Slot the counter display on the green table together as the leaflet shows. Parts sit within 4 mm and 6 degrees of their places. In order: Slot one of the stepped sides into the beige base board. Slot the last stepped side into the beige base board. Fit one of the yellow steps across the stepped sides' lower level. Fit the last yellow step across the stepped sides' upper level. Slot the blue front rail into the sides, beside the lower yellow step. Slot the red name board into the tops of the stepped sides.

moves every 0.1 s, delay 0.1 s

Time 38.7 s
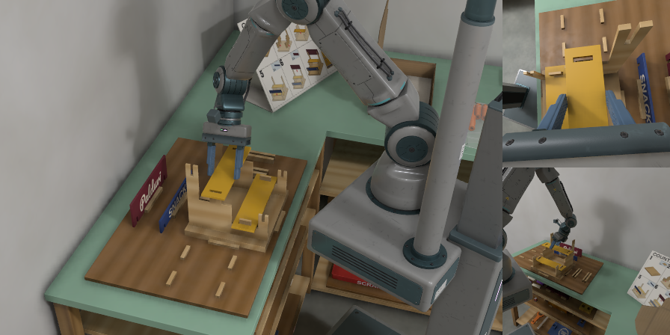C537 R486753575492588453404507528057e528631566

R500505500
R500505500
R500505500
R501505500
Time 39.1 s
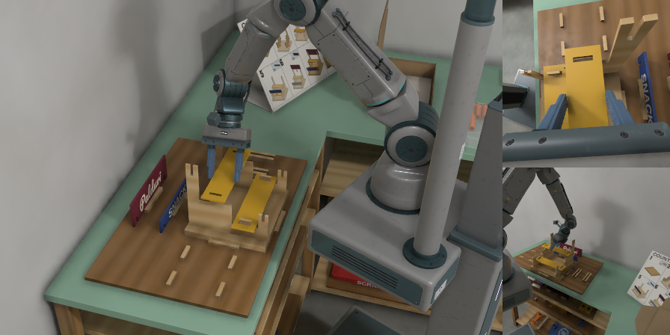C537 R485755575492588453404507528057e527632567

R501505500
R500504500
R500504500e496503498
R500505501
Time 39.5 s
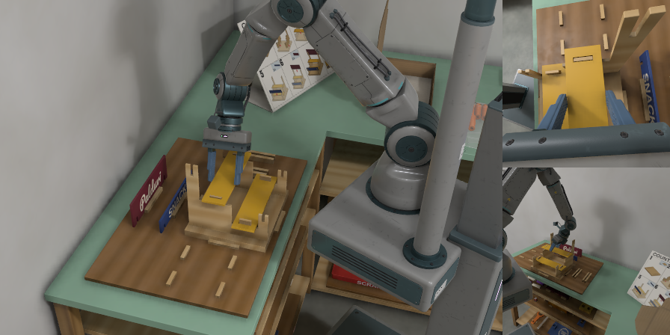C537 R485757575492588453404507528057e526633567

R500505500
R500505500
R500504500
hold
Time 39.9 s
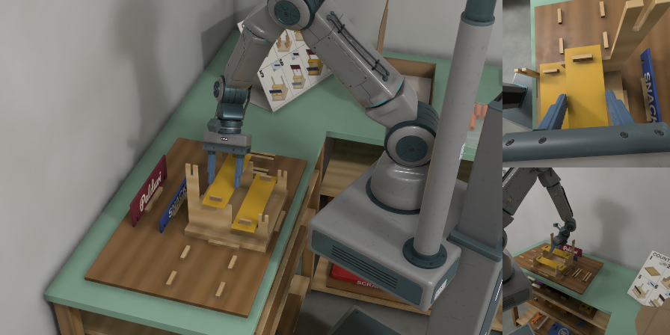C537 R485760575492588453404507528057e525635567

R500501500
hold
hold
R500501500500500500515
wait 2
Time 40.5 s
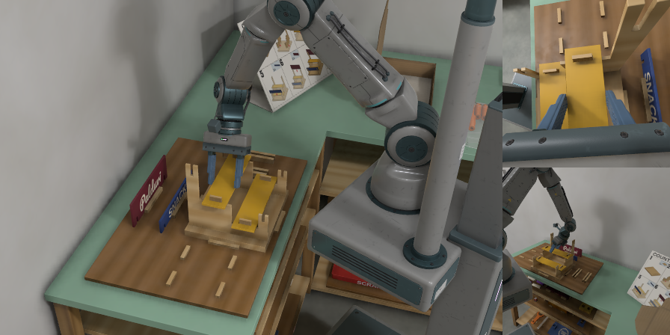C537 R485760575492588453404507528070e524635567

hold
R500497500
R499486501
R495475502500500501500
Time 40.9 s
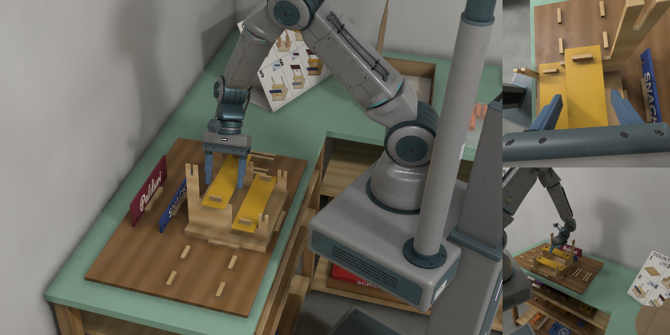C537 R485759575492588453404507528072e524635567

R483470506499500502500
R470474511499500502481
R459487517498500502500e487514504
R456502520498500502479e477525510
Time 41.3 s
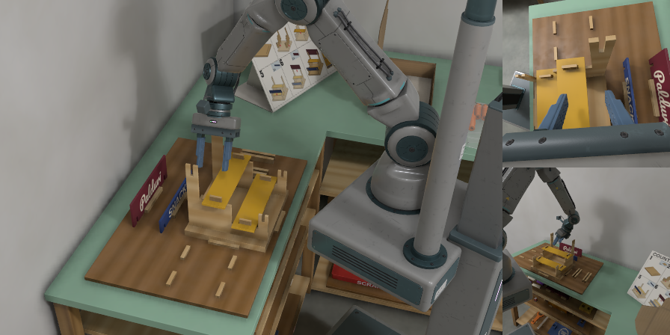C537 R474747579490587452404504528053e526634567

R456516519498500503500e473532516
R459525516498500504500e473535518
R467533509498500504500e476536516
R476536503e480533512
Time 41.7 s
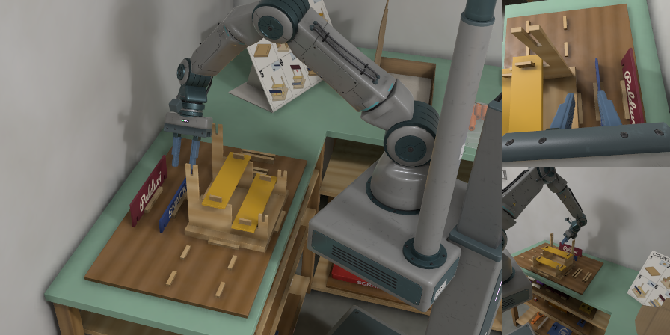C537 R457757585487585449404501527034e514648573

R487532500499501502500e486525508
R494524498
R498513499
hold
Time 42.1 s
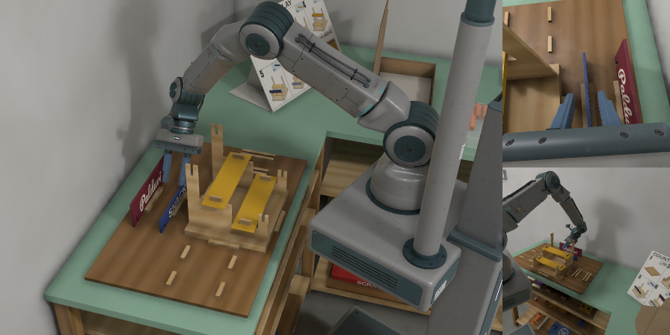C537 R453767585485584448404500528034e510656576

R501501500
hold
hold
R500501500
R499508498
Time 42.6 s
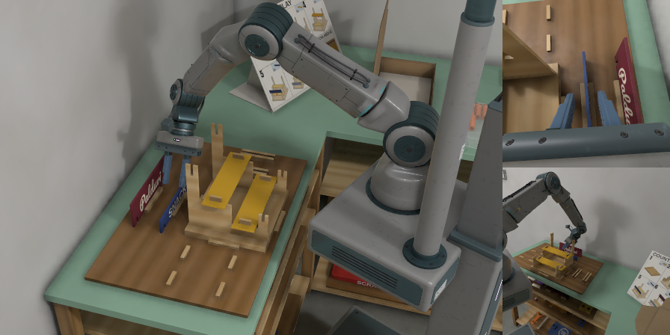C537 R453768585485584449404500528034e510656576

R499517497
R499525496
R499528497
R499525499
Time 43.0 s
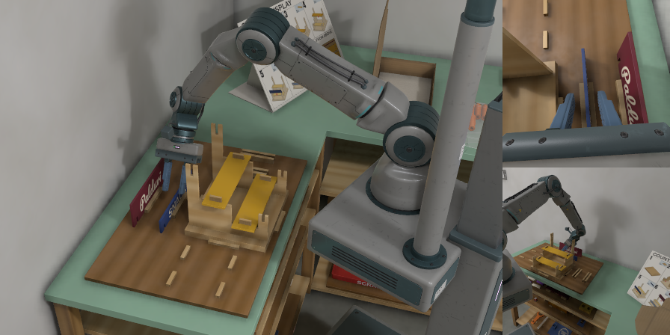C537 R452774584485584448404500528034e508661577

R500519500
R500510500
hold
hold
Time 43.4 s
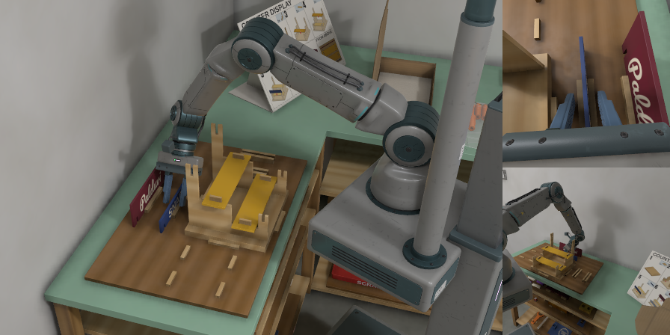C537 R452783583485584448404500528034e506666579

R501500500500500500466
hold
hold
hold
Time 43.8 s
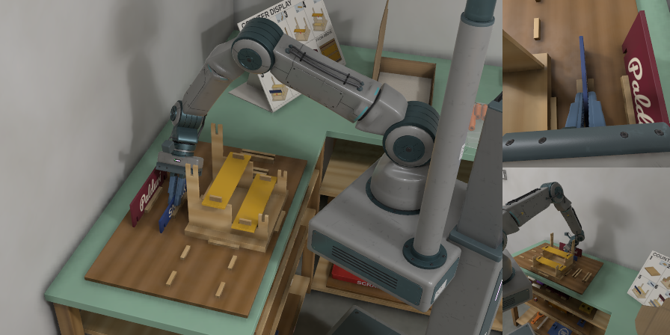C537 R452783583485584448404500528005e506666579

hold
hold
R500485500e502490493
R500470500
R501456500
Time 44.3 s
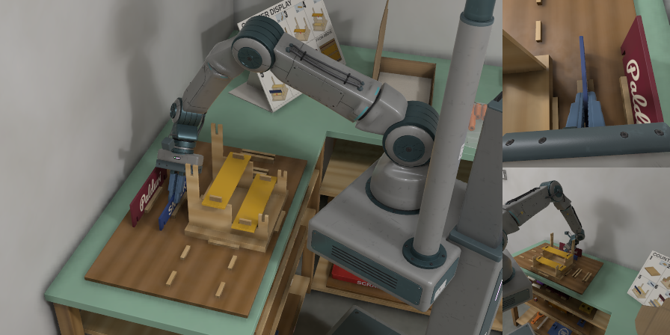C537 R452778583485584448404500528005e506665578

R502449502
R504445502e518466488
R506445502
R509446503
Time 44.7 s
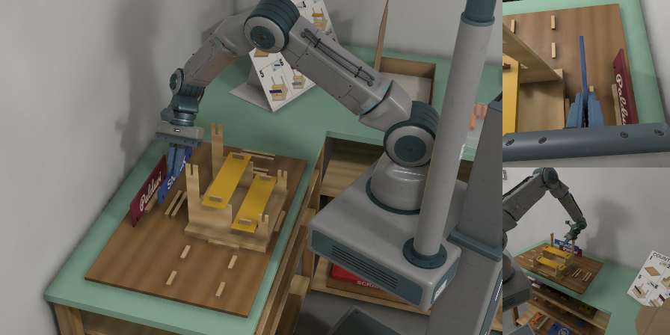C537 R454757584485584449404500528005e513651574

R512446505
R517447504
R523451501e527469489
R532459496
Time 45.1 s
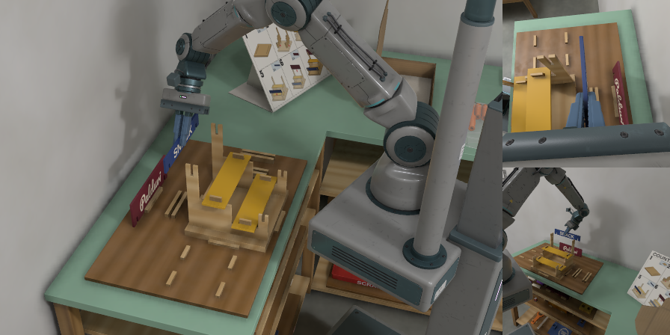C537 R460734586485584449404500528005e524637571

R540470491
R547487488
R550502487
R550515487
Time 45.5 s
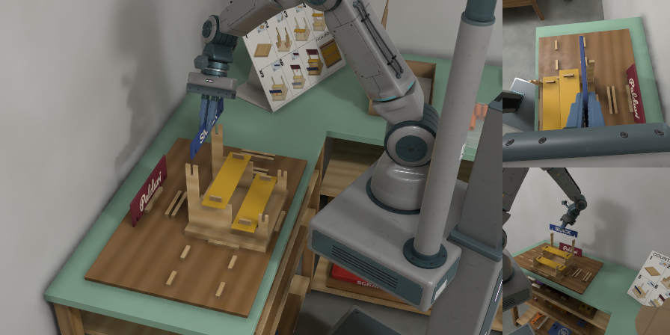C537 R478724582484584449404500528005e538624566

R548522486
R546527485e512494497
R544529485e507497498
R542532484
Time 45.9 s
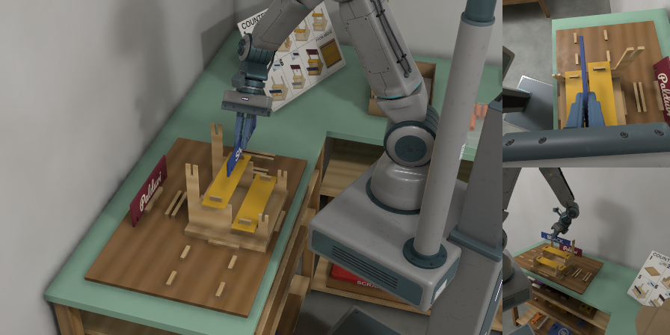C537 R498734576484584448404500528005e547619565

R538534484
R530535486
R522534490
R512529495
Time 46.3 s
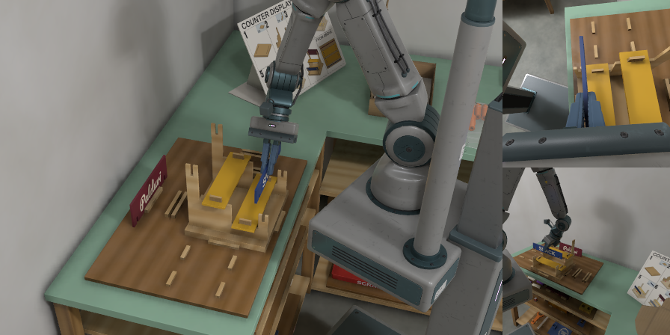C537 R513751569485584448404500528005e543622569

R505522498
R502512499
hold
hold
